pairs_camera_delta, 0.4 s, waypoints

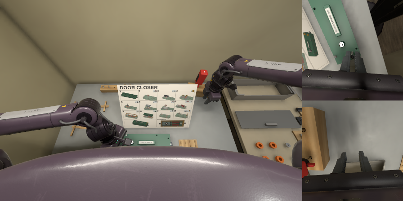R 338 -4 748, 0 50 87, 1 87 -50, 30. L -136 215 581, 19 56 81, -42 79 -45, 10. Base. Head 0 60. Camera 769, 0 -50 -87

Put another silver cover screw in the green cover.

R: position x=+0 y=+0 z=+0 | L: position x=+4 y=+28 z=+18 rotation rx=-0.1 ry=+1.9 rz=+3.5 grip=-10 | base forward=+0 left=+0 turn_left=+0.0 | head pan=+0.0 tilt=-0.1
